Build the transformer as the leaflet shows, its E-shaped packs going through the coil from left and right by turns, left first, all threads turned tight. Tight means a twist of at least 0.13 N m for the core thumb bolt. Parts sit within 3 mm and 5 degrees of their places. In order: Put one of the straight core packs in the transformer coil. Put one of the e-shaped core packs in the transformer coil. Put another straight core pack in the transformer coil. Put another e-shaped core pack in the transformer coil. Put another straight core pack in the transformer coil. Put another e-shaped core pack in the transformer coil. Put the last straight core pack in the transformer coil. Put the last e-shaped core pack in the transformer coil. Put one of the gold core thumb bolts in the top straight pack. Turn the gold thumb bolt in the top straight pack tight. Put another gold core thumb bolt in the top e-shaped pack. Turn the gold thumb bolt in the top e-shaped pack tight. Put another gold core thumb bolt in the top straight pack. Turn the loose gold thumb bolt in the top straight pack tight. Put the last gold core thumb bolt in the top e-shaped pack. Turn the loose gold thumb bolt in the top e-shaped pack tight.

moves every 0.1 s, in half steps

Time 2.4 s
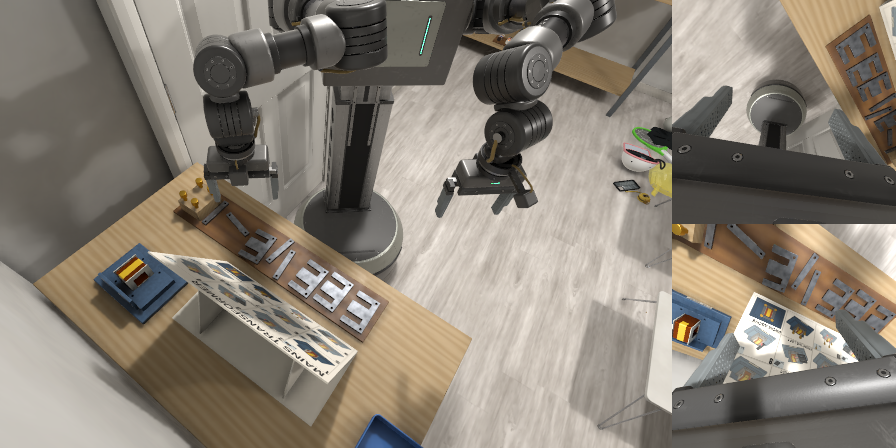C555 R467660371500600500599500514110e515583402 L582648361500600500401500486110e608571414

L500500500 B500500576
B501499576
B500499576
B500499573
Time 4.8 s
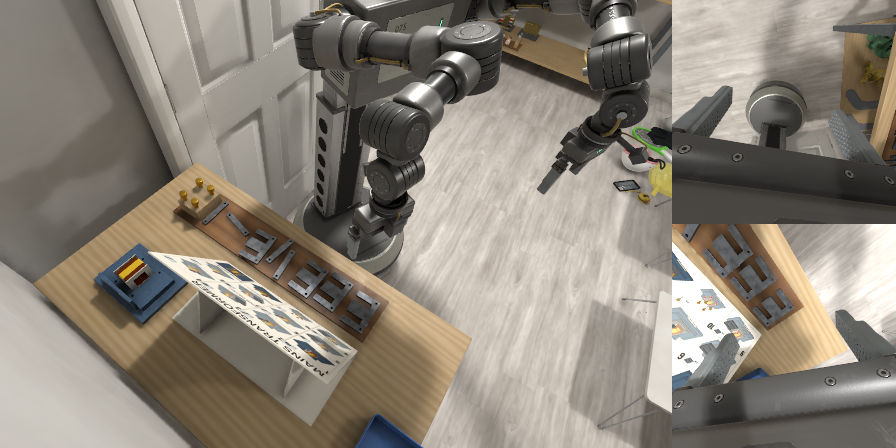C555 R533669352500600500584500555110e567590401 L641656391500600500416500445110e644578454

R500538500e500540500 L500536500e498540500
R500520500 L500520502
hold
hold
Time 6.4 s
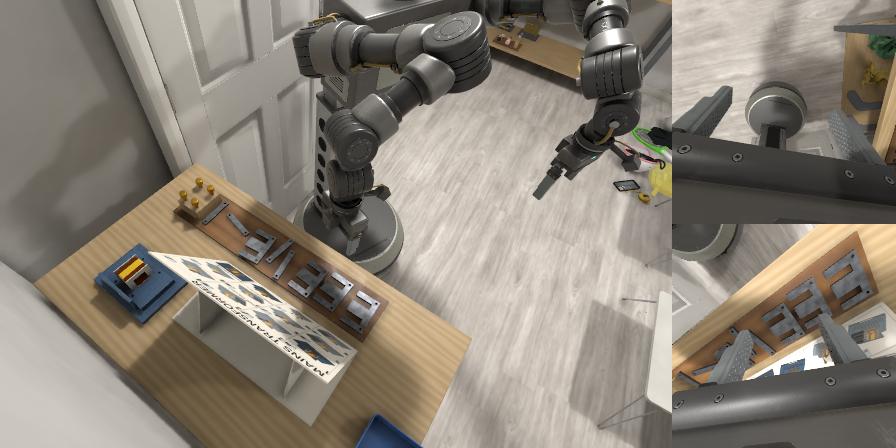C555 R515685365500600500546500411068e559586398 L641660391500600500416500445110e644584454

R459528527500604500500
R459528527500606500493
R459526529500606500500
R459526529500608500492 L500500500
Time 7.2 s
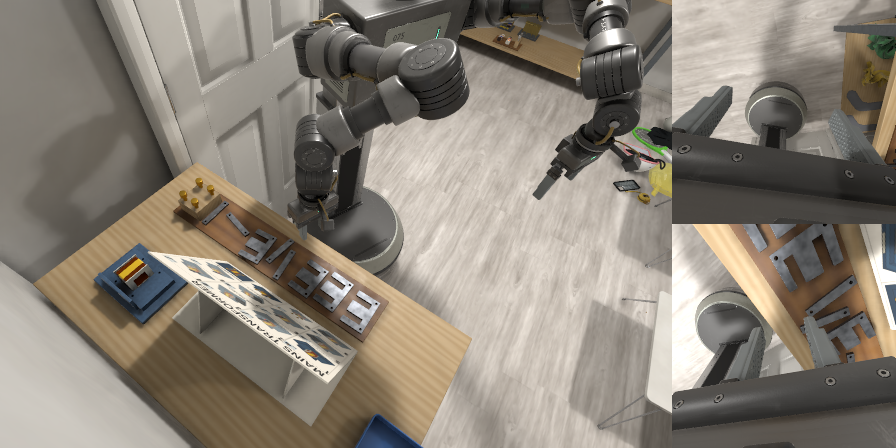C555 R498697377500600500414500449039e548592386 L641660391500600500416500445110e644584454

R459528529500606500500
R459528529500606500493
R461526529500606500500e461526469
R461530529500604500494e457528466
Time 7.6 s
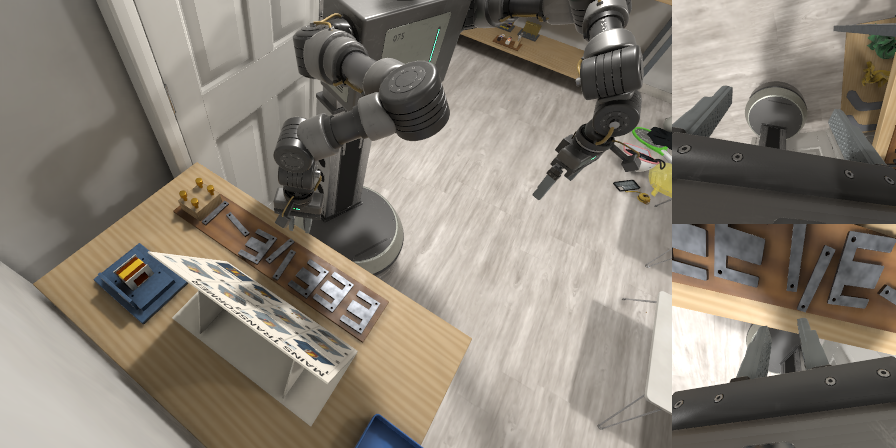C555 R490702383500600500403500523025e541598379 L641660391500600500416500445110e644584454

R463548527500596500500e459550463
R469566521502580500500e465574465
R482572513502550500500e479574473
R492562504500522500500e492566486
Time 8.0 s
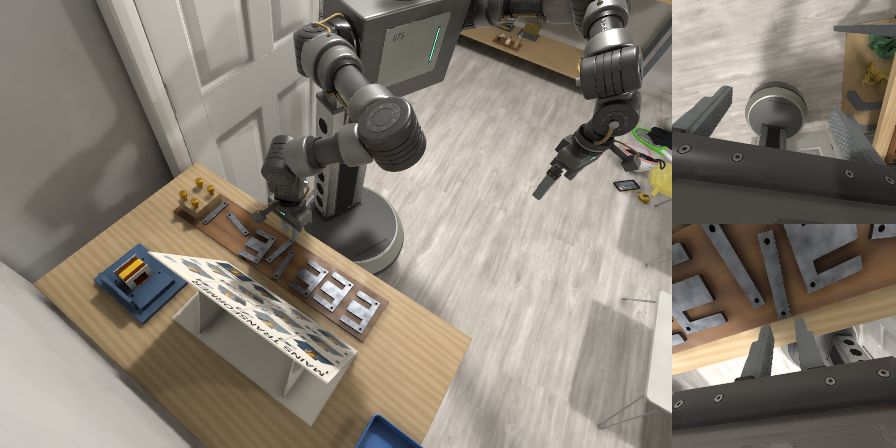C555 R484715386500600501424500565025e533611373 L641660391500600500416500445110e644584454

R500534502e498538494
R502512502e500510498
Re502498500
hold
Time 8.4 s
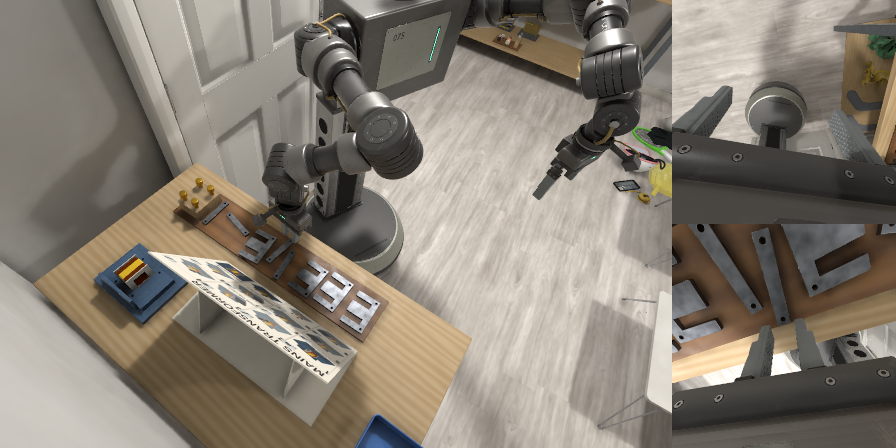C555 R484718387500600500425500566025e533615372 L641660392500600500416500445110e644584454

hold
R500512498
R498524500
R498526500
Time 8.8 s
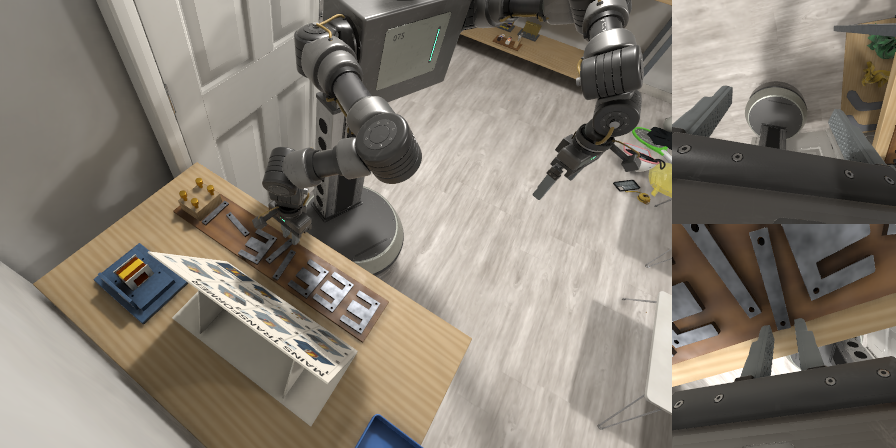C555 R484722387500600500425500566025e533618372 L641660391500600500416500445110e644584454

R500522500
R500516500
R500512502
hold
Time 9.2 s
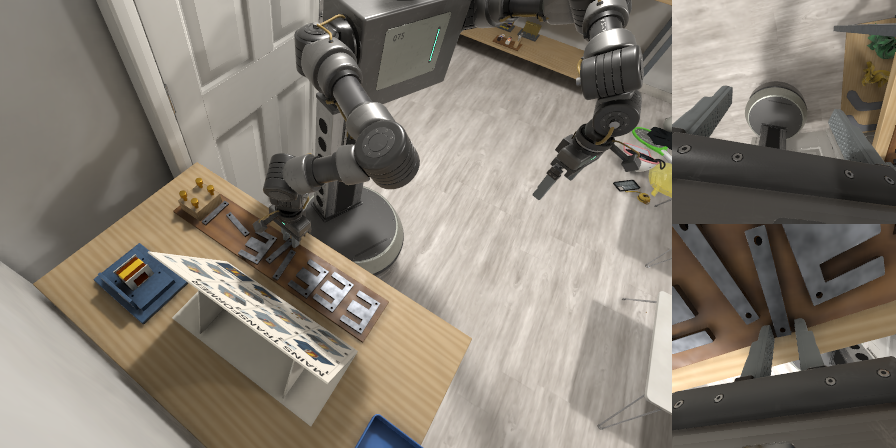C555 R484725387500600500425500566025e533622371 L641660391500600500416500445110e644584454

R500502500
hold
R500500500500500502475
hold
R500498500500500500500
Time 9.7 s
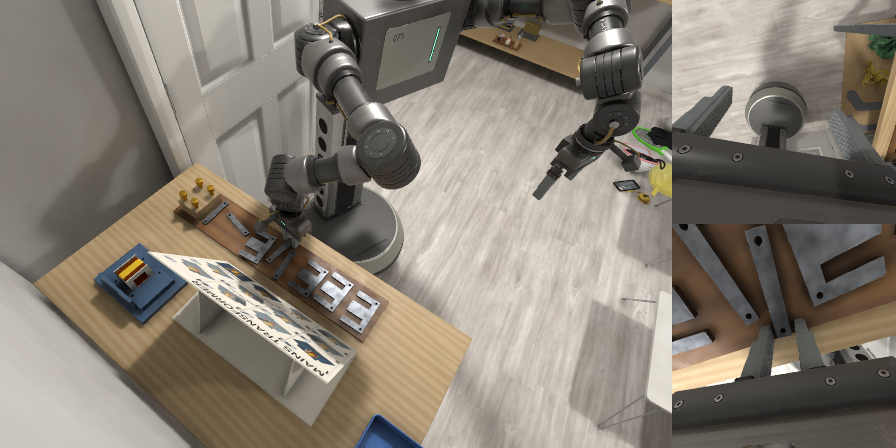C555 R484725386500600500425500566023e534622372 L641660391500600500416500445110e644584454

hold
R500500500
hold
R500490500
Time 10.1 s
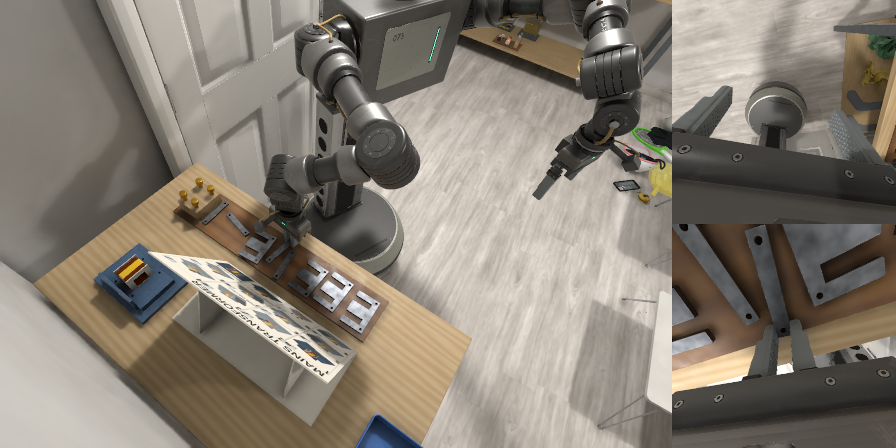C555 R484725386500600500425500566015e533622371 L641660391500600500416500445110e644584454

R500472500
R500446500
R500424502
R492416502e490412510
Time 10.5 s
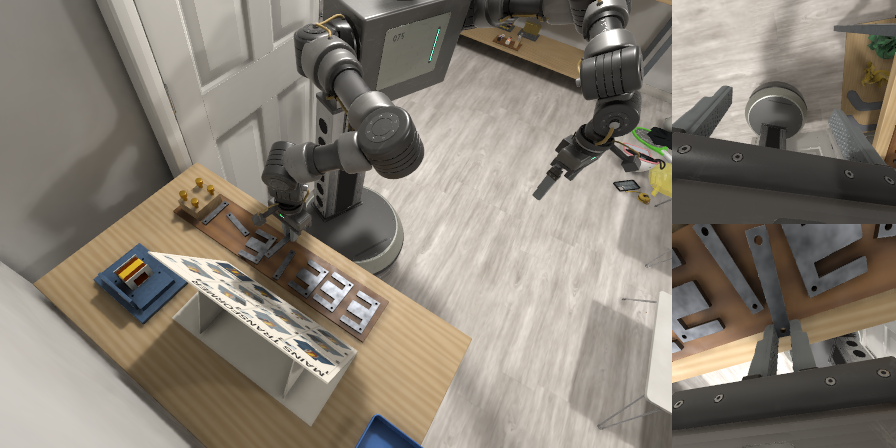C555 R484715386500600500425500566015e533612372 L641660391500600500416500445110e644584454

R474420503e472416505
R446442504500498500500e438438494
R416472505
R396492504500498500500
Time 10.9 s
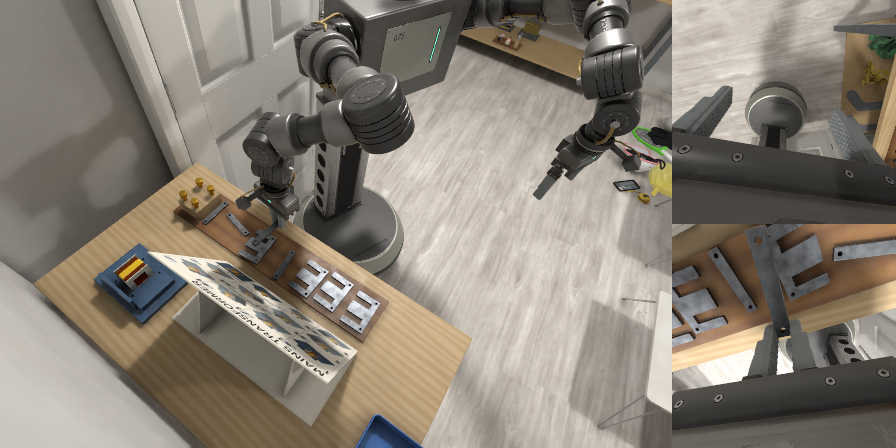C555 R474703387500600500424500565015e522600371 L641660392500600500416500445110e644584454

R390500504500498500500
R394500504500496502500
R394498504500496502500
R396498498
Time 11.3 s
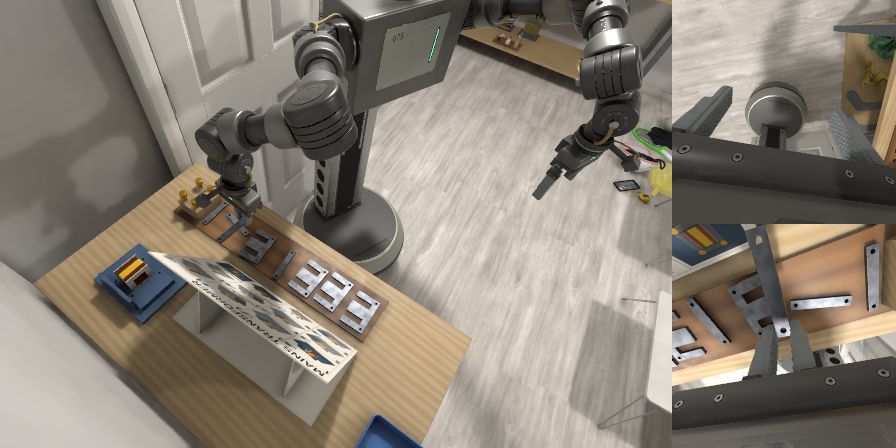C555 R454703388500600500423500564015e499601368 L640660391500600500416500445110e644584454

R394500490500498500500
R395500482500496502500
R395498478
R397498472498498502500
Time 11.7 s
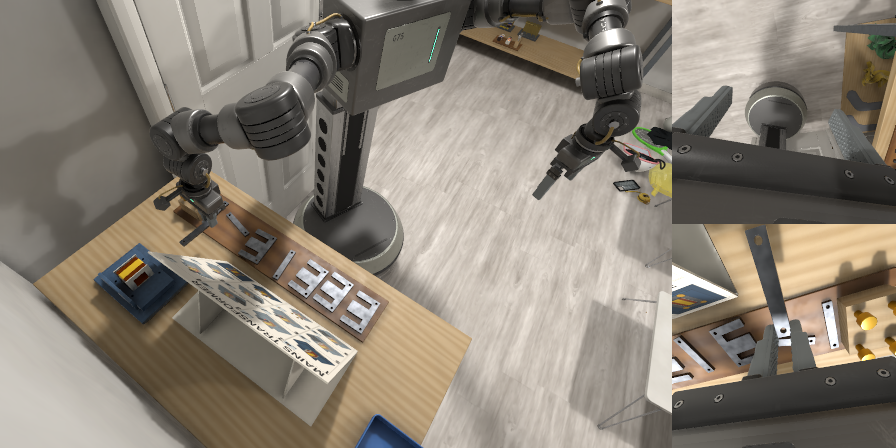C555 R432703386500600501422500562015e480603369 L641660391500600500416500445110e644584454

R399498466498498500500
R401498461498496500500
R403498457
R406500455498498502500
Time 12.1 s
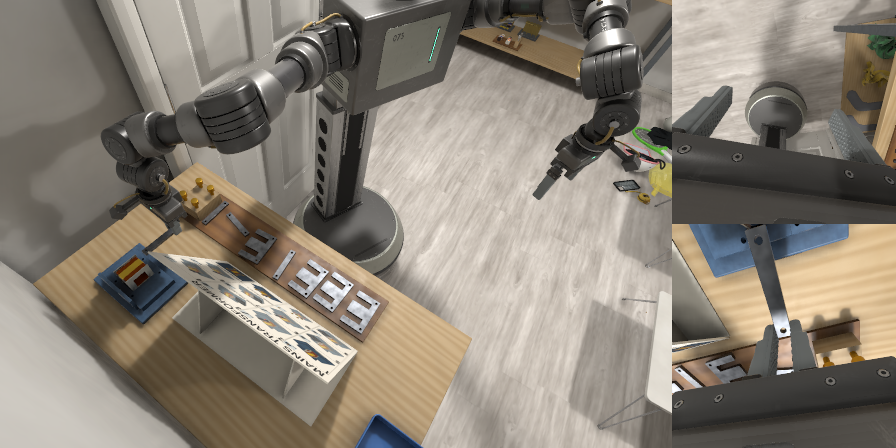C555 R409703377501600500420500560015e463605373 L641660391500600500416500445110e644584454

R406500453500498502500
R419498459500498502500
R439498470498498502500
R463498481
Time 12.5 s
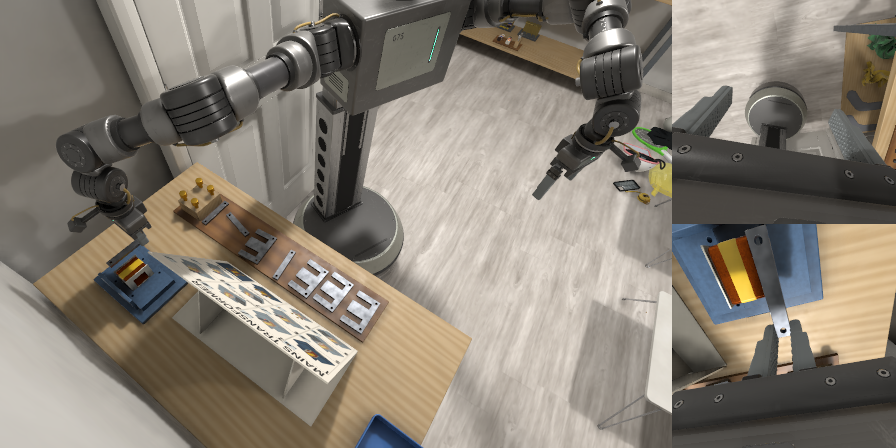C555 R392703369500600501419500559015e448608380 L640660391500600500416500445110e644584454

hold
hold
hold
hold
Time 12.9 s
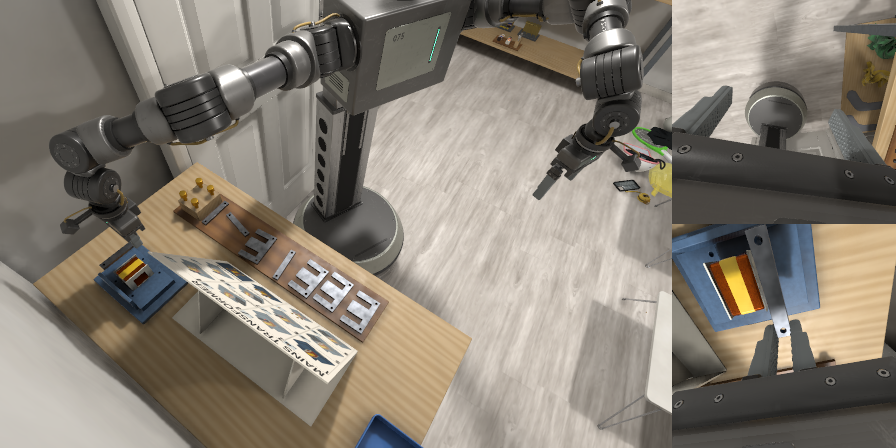C555 R390703368500600500419500559015e446609381 L641660391500600500416500445110e644584454

R500514500
R500530498
R500546496
R500552496500498500500
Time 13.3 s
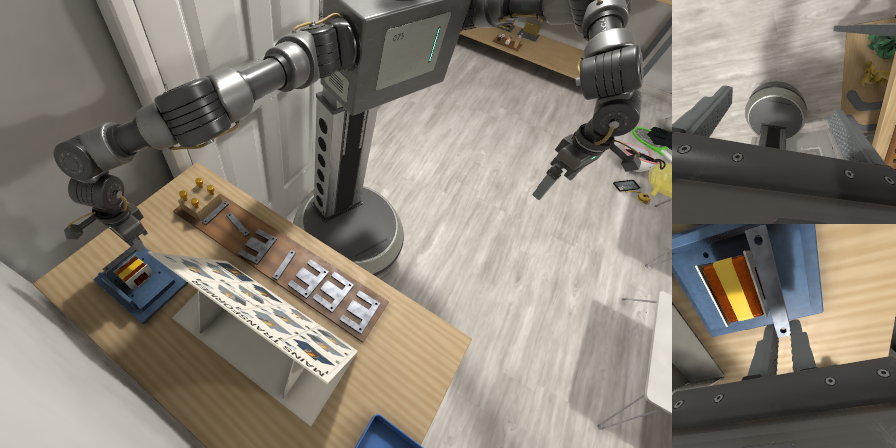C555 R390708368500600500419500559015e445612381 L641660391500600500416500445110e644584454

R500546496
R500534498
R500524498
R502514498
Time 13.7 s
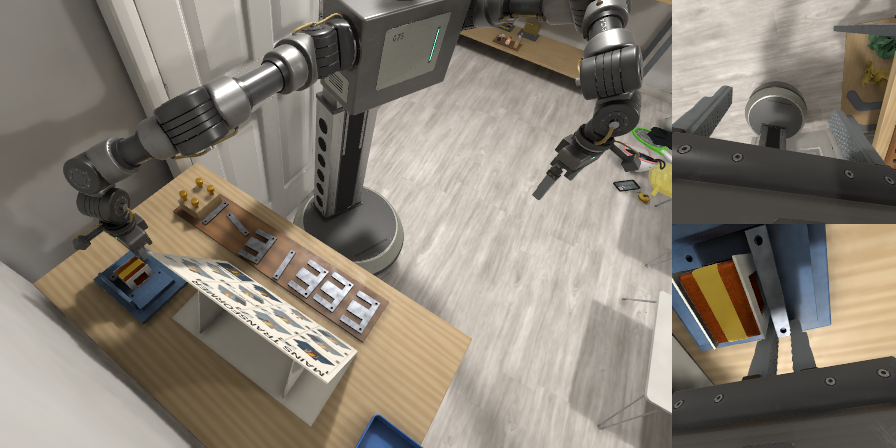C555 R390717367500600500419500558015e443617382 L641660391500600500416500445110e644584454

R502508496
R500506496
R500504496
hold
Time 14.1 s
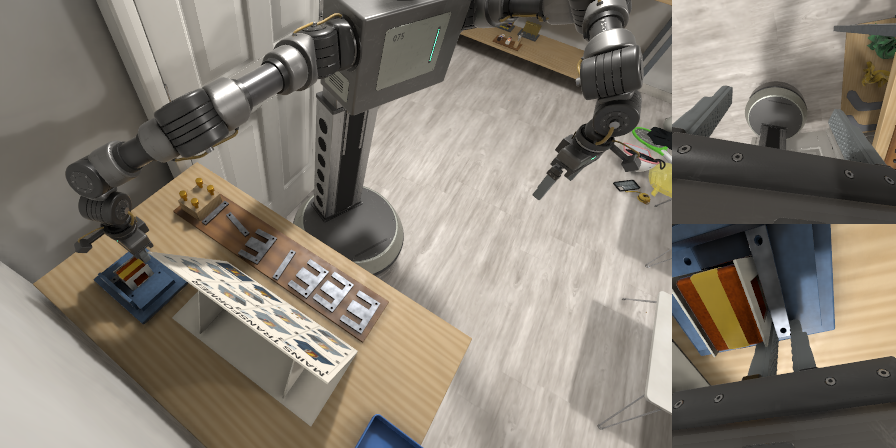C555 R390718366500600500419500558015e443618382 L641660391500600500416500445110e644584454

hold
hold
R500500500500500500510
R500500500500500500509
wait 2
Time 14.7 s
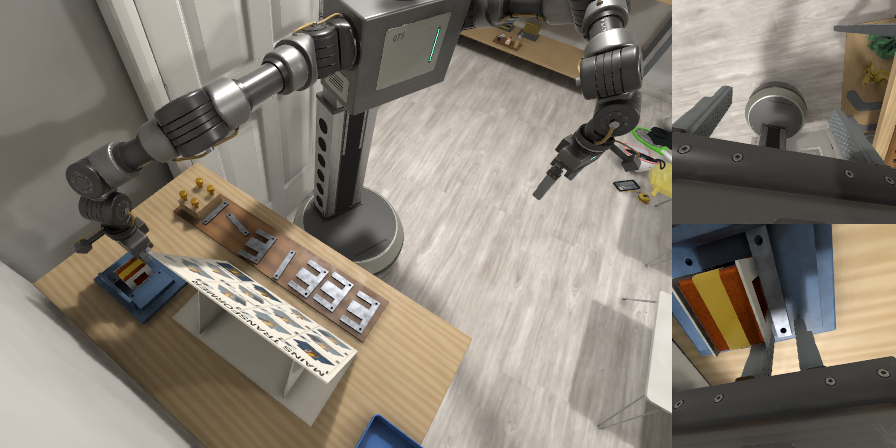C555 R390718366500600500419500558024e443618382 L641660391500600500416500445110e644584454

hold
hold
R502488502
R506470506
R510448510
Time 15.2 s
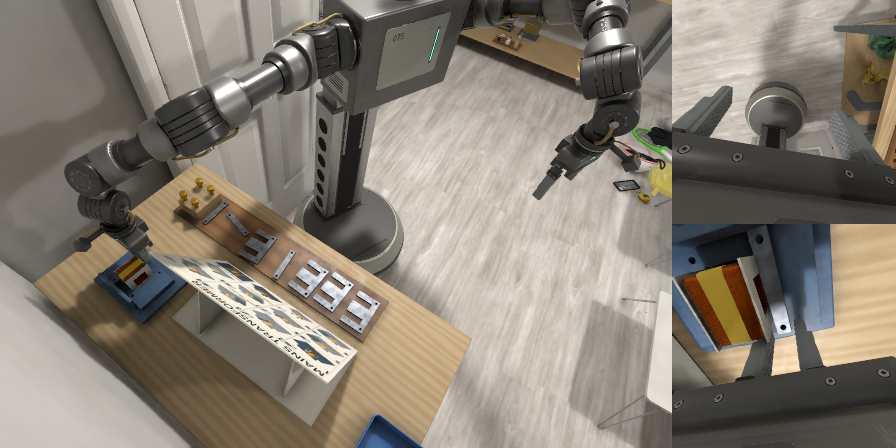C555 R391716366500600500419500558024e444616381 L641660391500600500416500445110e644584454

R514426514
R531432517500510500504
R565458522500528500500
R593486527500540500505e583456467
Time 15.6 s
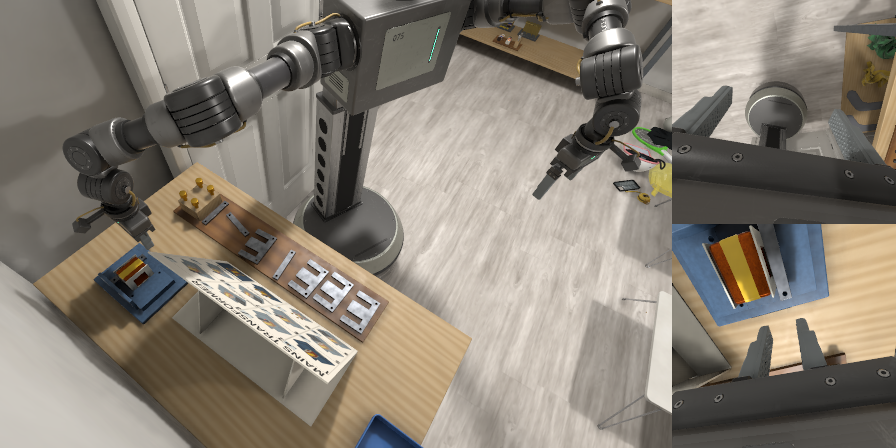C555 R395704369500600500422500562028e453607377 L641660391500600500416500445110e644584454

R605498528500544500500
R607502524500544498503
R607502520502546498500
R608504510502546498500
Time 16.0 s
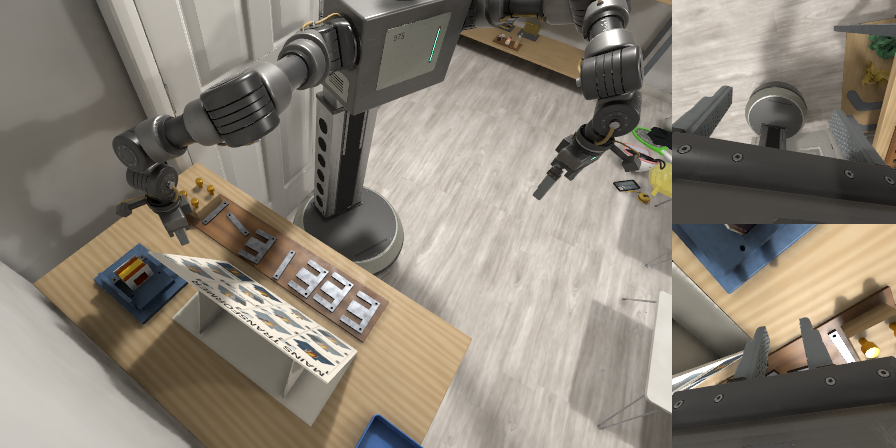C555 R417704374500600499445500583035e471600372 L641660391500600500416500445110e644584454

R608504500502546500500
R608502490500546500500
R607502482500546500500
R607502476500544498500
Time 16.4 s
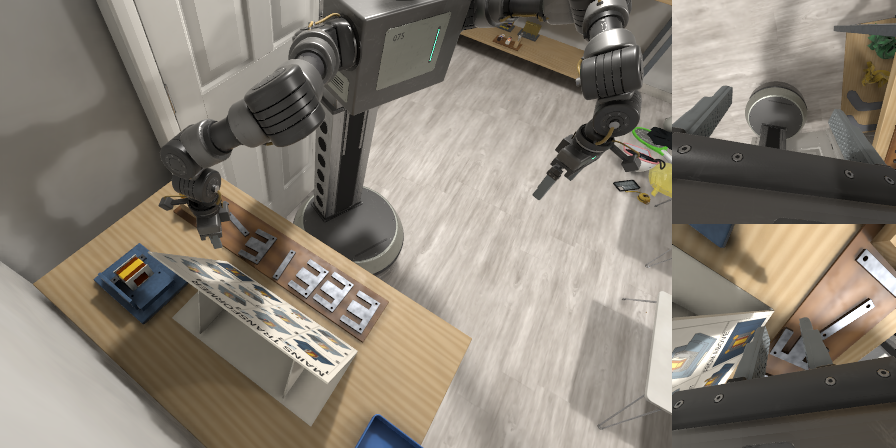C555 R442704373499600500479500598035e490595369 L641660391500600500416500445110e644584454

R605502472500544498500
R605502472500546500500
R603504472502544500500
R603504472500544500500
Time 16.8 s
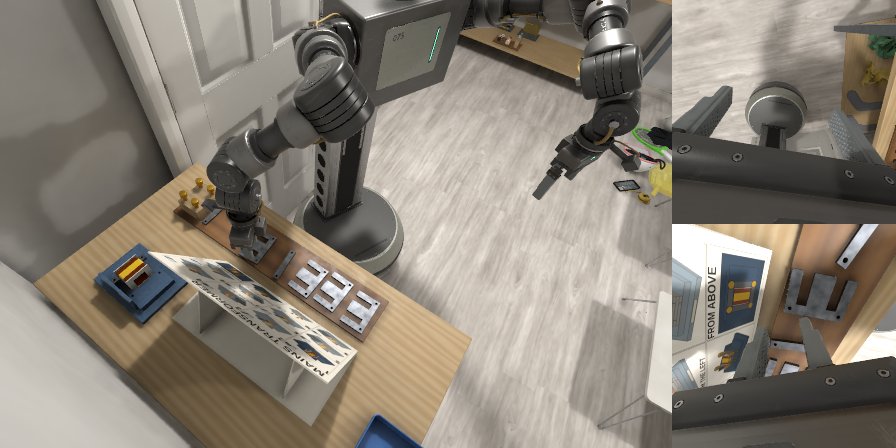C555 R464705367500600500511500599035e509593371 L641660391500600500416500445110e644584454

R603502472500544500500
R605502472500546500500
R605502472500546498500e571486526
R597516475500542498500e559500520
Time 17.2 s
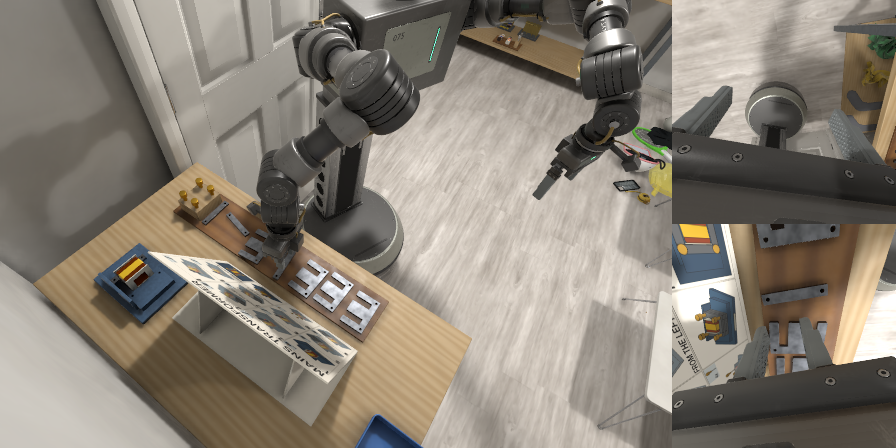C555 R485706361500600500542500591035e526591375 L641660391500600500416500445110e644584454

R583540479500536500500e560536510
R561558484500526500500e558560502
R530558491e530562493
R510544496498504498500
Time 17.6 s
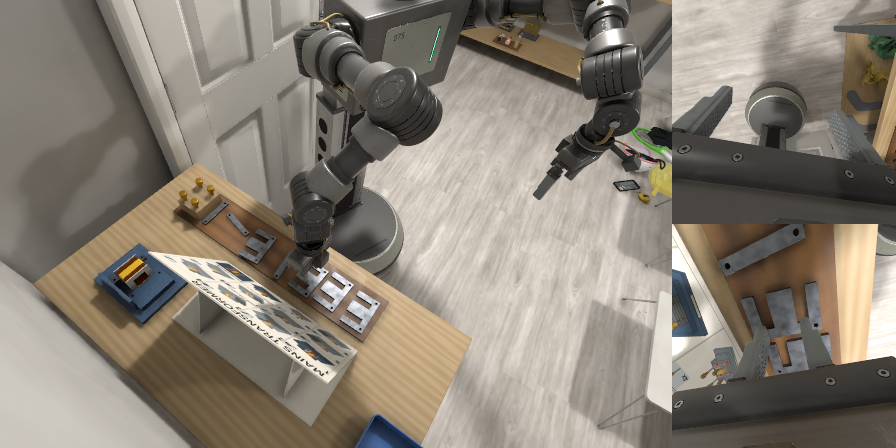C555 R498716357499600501558500581035e536600376 L641660391500600500416500445110e644584454

R498522500
R498504502
R500498502500500500500
hold
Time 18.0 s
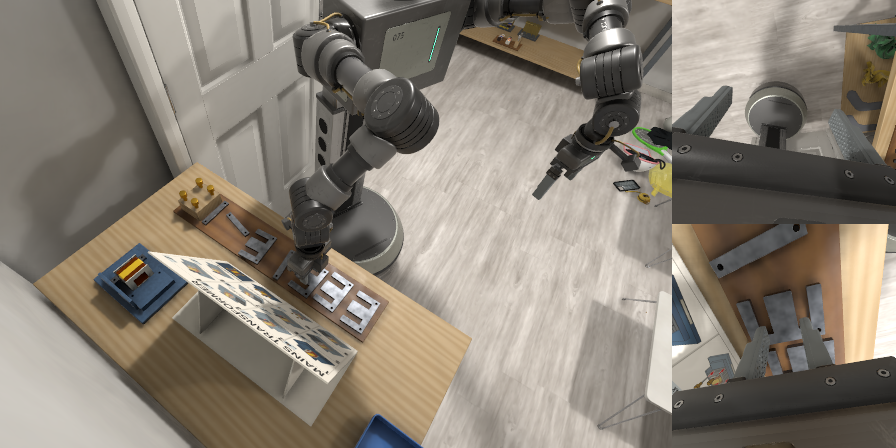C555 R498718358500600500559500581035e536603375 L641660391500600500416500445110e644584454

R500502500
R500512500e510518500
R500522500e514540498
R500526500e514536498
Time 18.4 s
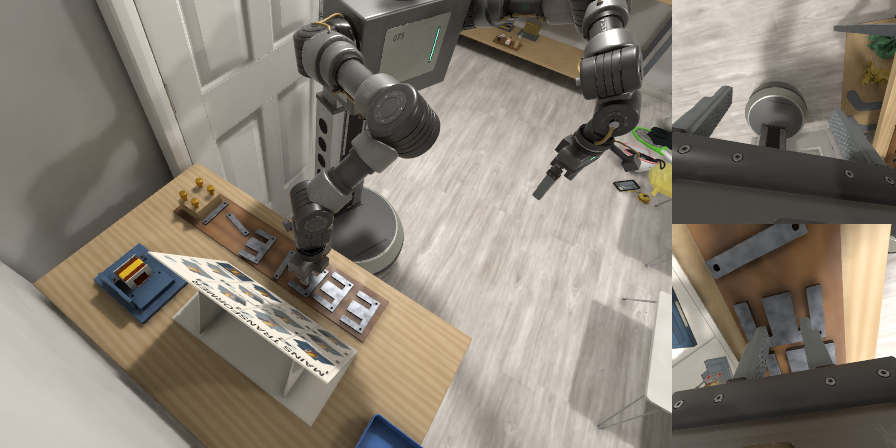C555 R498721357500600500559500581035e538607375 L641660391500600500416500445110e644584454

R500522500e502526496
R500516500
R500512500
hold
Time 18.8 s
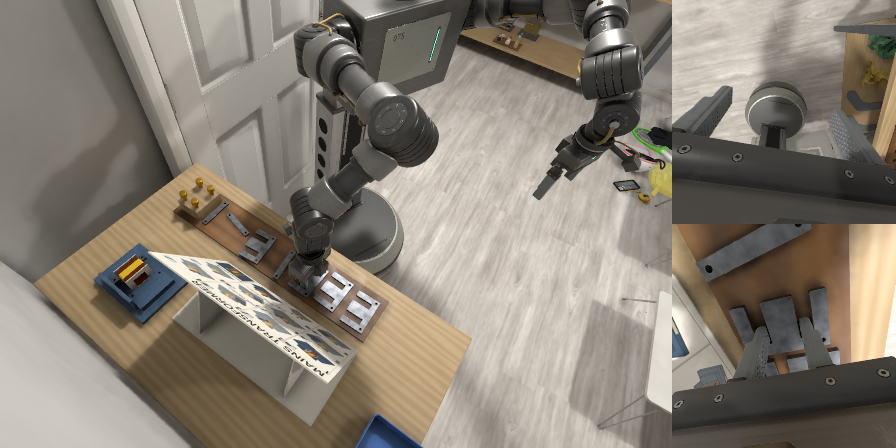C555 R498725357500600500559500581035e538611375 L641660391500600500416500445110e644584454

hold
hold
R500500500500500500464
hold
hold
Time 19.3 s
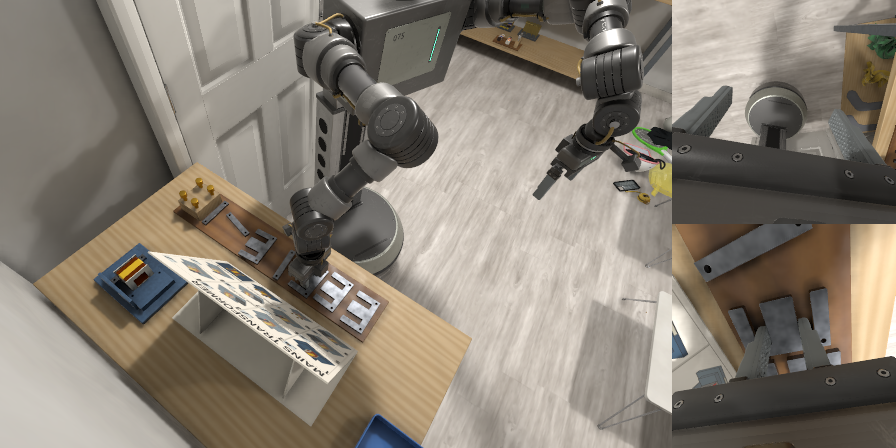C555 R498725357500600500559500581031e538611375 L641660391500600500416500445110e644584454

hold
R500488500
R500466500
R500440500
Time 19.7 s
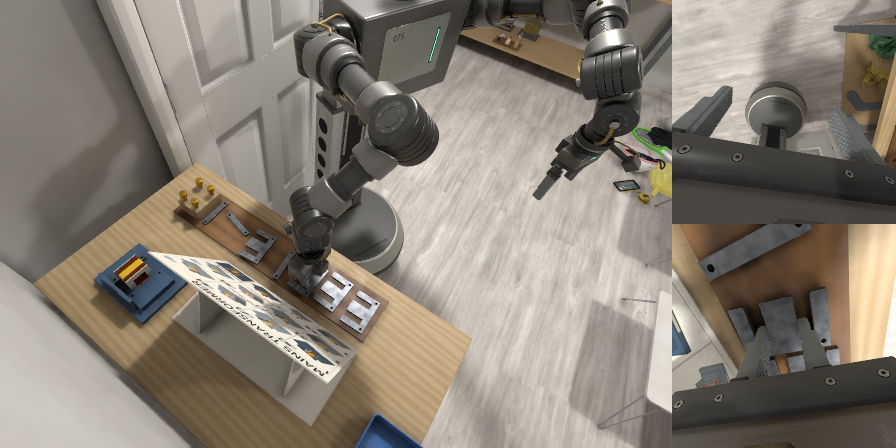C555 R498722357500600500559500581031e538609375 L641660391500600500416500445110e644584454

R500416502
R488410510
R461422521
R433448534
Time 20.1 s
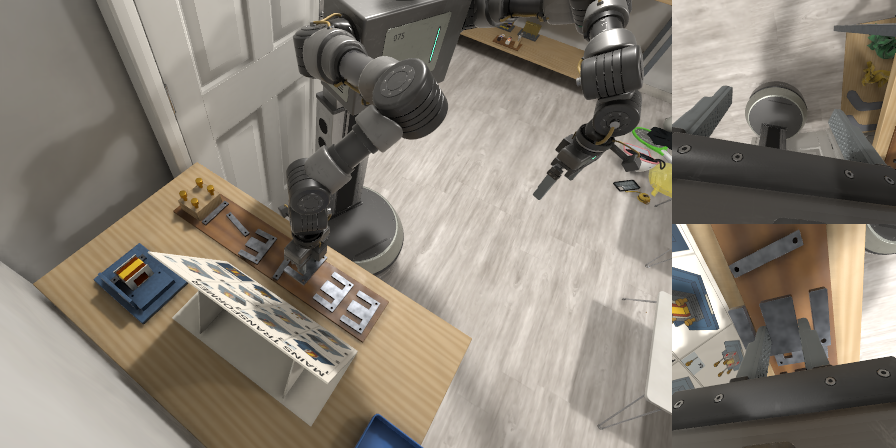C555 R497707358500600500559500581031e537595378 L641660391500600500416500445110e644584454

R411476541
R398492549
R394496550
R396496550e405498475
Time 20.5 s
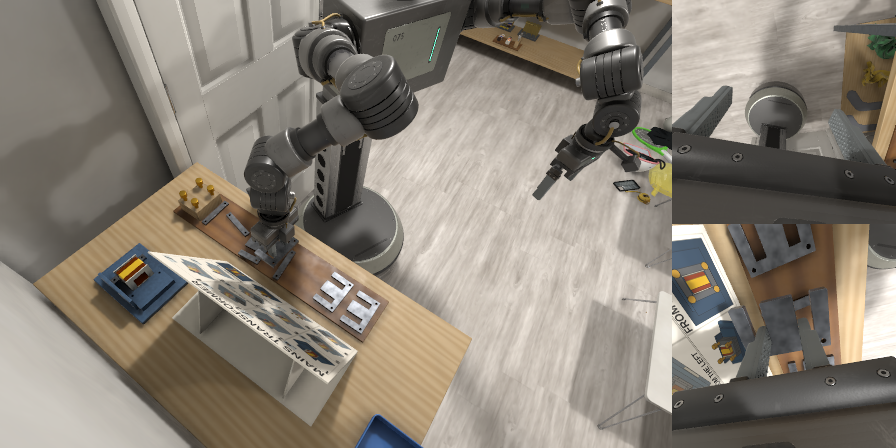C555 R476703368500600500559500581031e522593373 L641660391500600500416500445110e644584454

R396496552e399498478
R396496550e394500484
R394496548
R393496538
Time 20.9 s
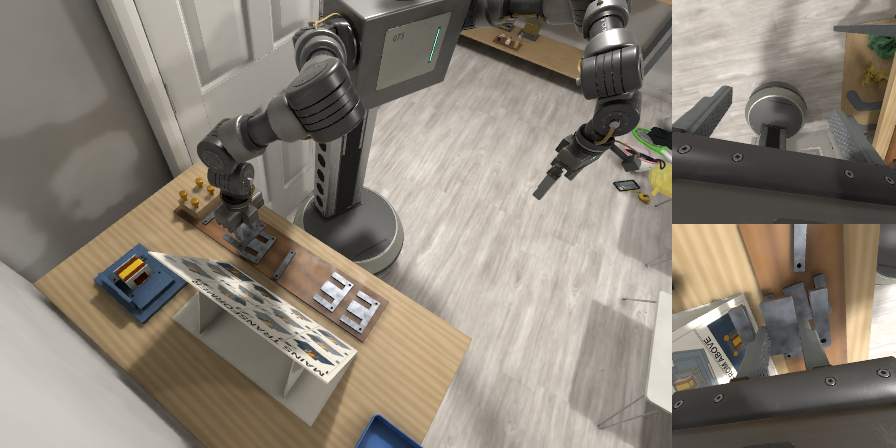C555 R454702379500600500559500581031e500593370 L641660391500600500416500445110e644584454

R389494524
R390494500
R395494474
R404494449
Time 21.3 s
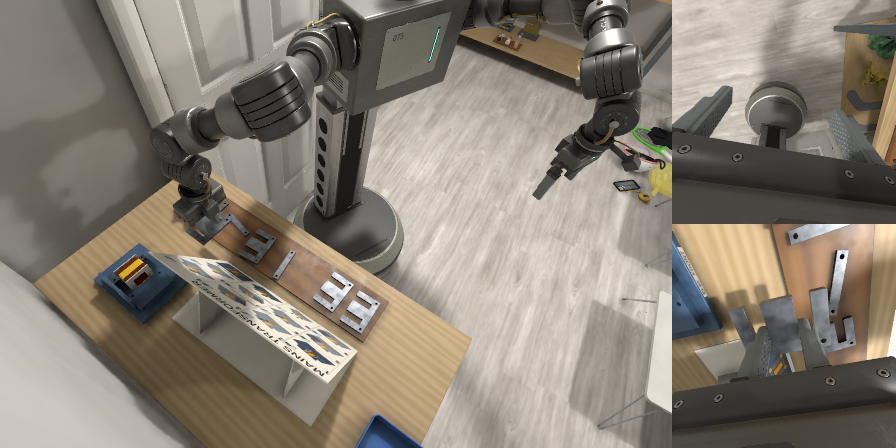C555 R431701379501600500559499581031e480595371 L641660391500600500416500445110e644584454

R418494427
R429494411
R439494404
R445494400
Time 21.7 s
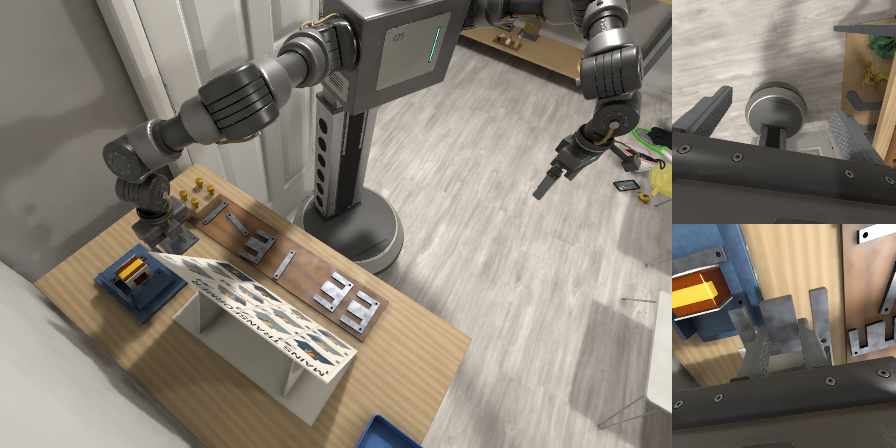C555 R417701365501600501559499581031e467598373 L641660391500600500416500445110e644584454

R445494400
R453500412
R466512437
R481516461
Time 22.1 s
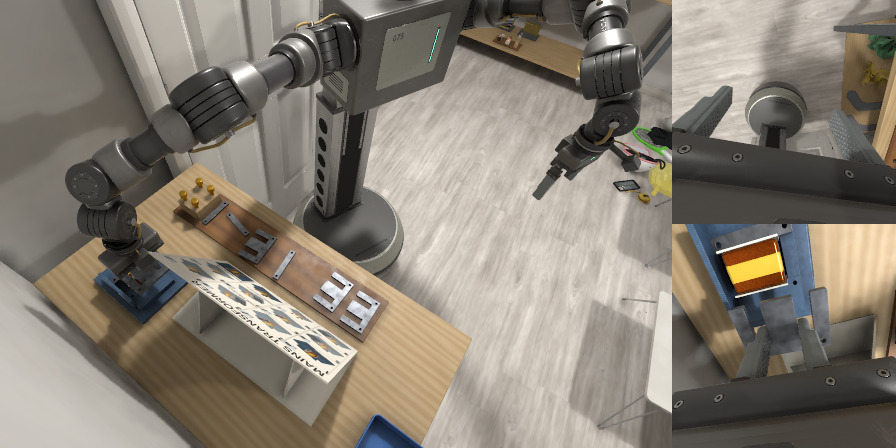C555 R405702345500600501559499581031e454605377 L641660391500600500416500445110e644584454

hold
R502500496
R504496502500498500500
R502496502
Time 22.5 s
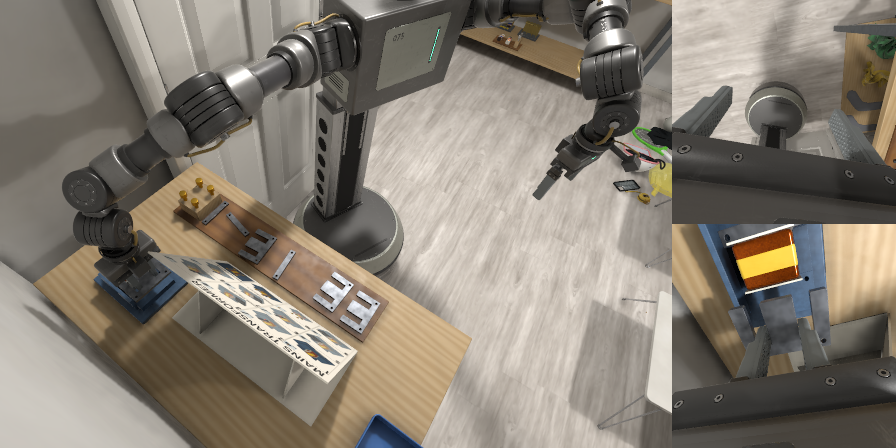C555 R405703343500600500559500581031e452607378 L641660391500600500416500445110e644584454

hold
R500500500
R500512500
R500526502
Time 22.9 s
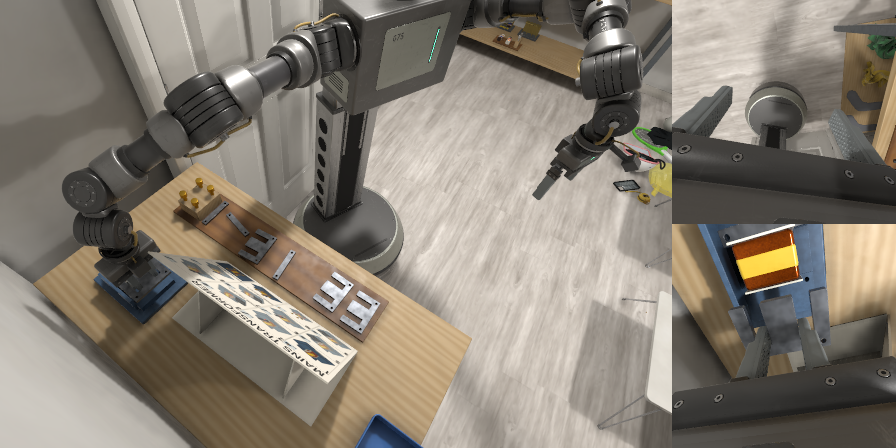C555 R404704343500600500558500581031e452608378 L641660391500600500416500445110e644584454

R500542504
R498550504
R498546502
R498532500
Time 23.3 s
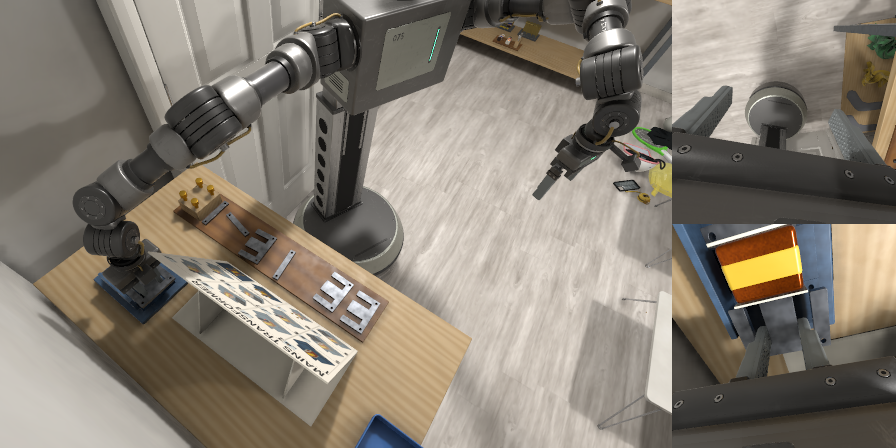C555 R404713343500600500558499581031e450614378 L641660391500600500416500445110e644584454

R500520500
R502514500
R500508500
R498504500
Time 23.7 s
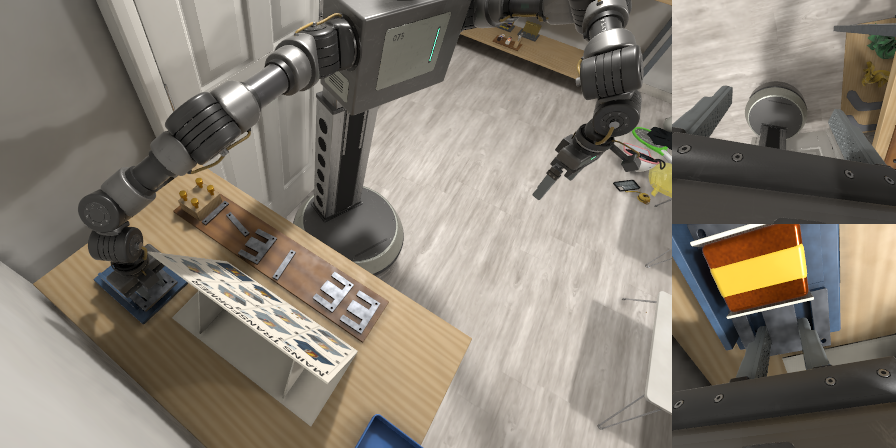C555 R404718343500600500558500581031e449618378 L641660391500600500416500445110e644584454

hold
R496498502
R494498504
R492498508
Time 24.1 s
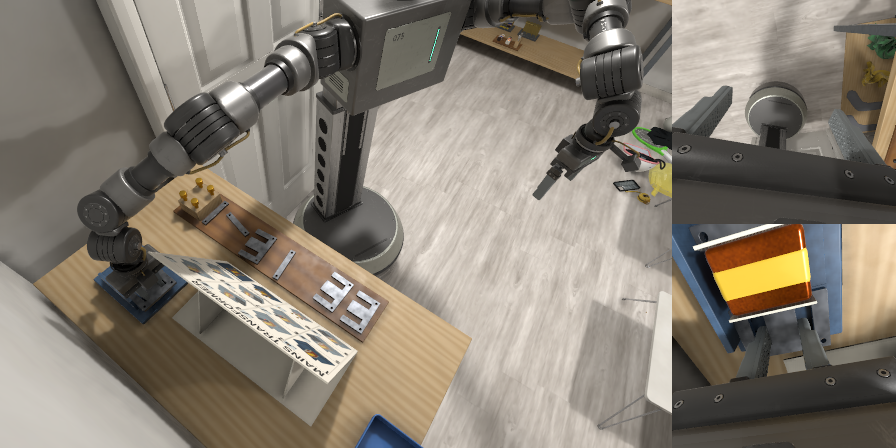C555 R403718343500600500558500581031e448618378 L641660391500600500416500445110e644584454

R488498510
R486498512
R484498513
R484498513
